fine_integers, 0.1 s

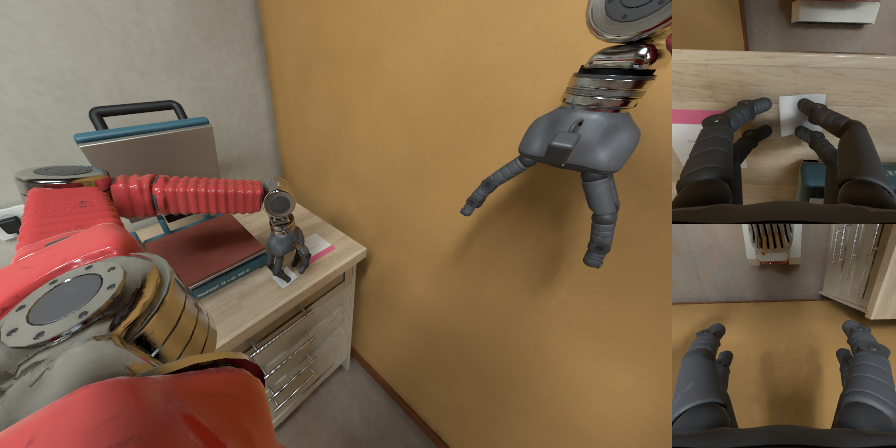R 463 85 1227, 0 0 -100, 0 100 0, 126, tips 18 -74 147, 18 74 147, -18 74 147, -18 -74 147. L 305 498 926, 2 0 -100, -100 0 -2, 28, tips 18 22 147, 18 -22 147, -18 -22 147, -18 22 146. Camera 83 65 1419, 55 60 -58, 74 -67 0
46323,8542,122691,-18,-31392,3,12610,1842,-7384,14667,1842,7365,14673,-1842,7365,14673,-1842,-7366,14673,30515,49830,92589,-22103,22128,-186,2785,1847,2216,14671,1842,-2169,14665,-1842,-2216,14668,-1842,2164,14610

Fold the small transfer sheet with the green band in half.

46383,8544,122666,-18,-31404,-1,12610,1842,-7381,14669,1842,7362,14675,-1842,7362,14675,-1842,-7362,14675,30338,49818,92682,-21292,21315,-1809,2835,1849,2238,14650,1842,-2224,14597,-1842,-2224,14662,-1842,2184,14622
